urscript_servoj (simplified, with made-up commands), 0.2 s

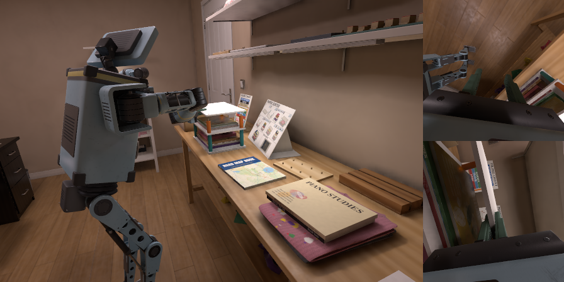R joints 107 -1 -115 85 1 -91 25, 626 42 242, 100 -9 0, 0 0 100, 8. L joints 115 67 -77 126 104 -104 -30, 364 304 292, 0 -1 -100, 100 0 0, 50. Torso joints 471. Base. Camera -326 -1146 535, 61 73 -31, 75 -66 -7
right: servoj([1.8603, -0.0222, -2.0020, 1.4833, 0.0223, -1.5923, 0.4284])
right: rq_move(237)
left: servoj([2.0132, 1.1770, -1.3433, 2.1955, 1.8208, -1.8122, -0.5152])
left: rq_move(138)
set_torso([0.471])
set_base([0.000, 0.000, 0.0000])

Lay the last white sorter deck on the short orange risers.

right: servoj([1.8634, -0.0300, -2.0294, 1.5024, 0.0118, -1.6108, 0.4591])
right: rq_move(255)
left: servoj([2.0135, 1.1777, -1.3430, 2.1965, 1.8212, -1.8123, -0.5149])
